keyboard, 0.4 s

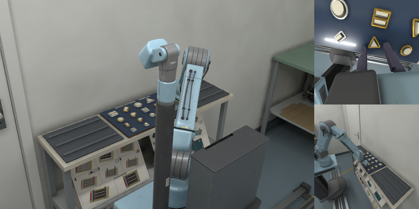R 102 972 1561, -31 93 21, 47 -4 88, 36. Base. Camera 1847, 2 51 86, 100 -3 0

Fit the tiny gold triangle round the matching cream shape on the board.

> a9 r41 s26 k4 e5 l3 z36
